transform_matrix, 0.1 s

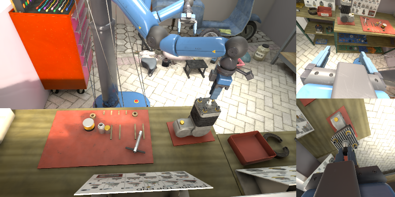R 677 -324 287, 1 0 -100, -28 96 -1, 16. L 404 191 278, 33 -77 -54, -92 -39 0, 94. Base. Camera 612 -946 803, -24 65 -72, 90 43 8
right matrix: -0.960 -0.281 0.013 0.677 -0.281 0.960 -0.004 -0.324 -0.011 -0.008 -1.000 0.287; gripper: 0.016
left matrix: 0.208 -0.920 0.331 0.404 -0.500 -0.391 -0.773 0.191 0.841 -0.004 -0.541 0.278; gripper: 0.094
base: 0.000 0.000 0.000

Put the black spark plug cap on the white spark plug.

right matrix: -0.959 -0.282 -0.002 0.677 -0.282 0.960 0.000 -0.324 0.002 0.000 -1.000 0.266; gripper: 0.000
left matrix: 0.208 -0.920 0.331 0.403 -0.499 -0.391 -0.773 0.191 0.841 -0.005 -0.541 0.277
